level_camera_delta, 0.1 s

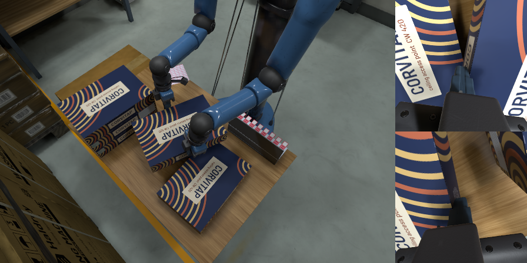R -142 897 640, 3 99 -15, -44 15 89, 0. L -36 896 423, -18 98 2, -43 -10 90, 0. Base. Camera 1694, -1 86 50, 100 1 0

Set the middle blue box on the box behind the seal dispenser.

R532500459491515496500 L498499456501517502500 B500500500
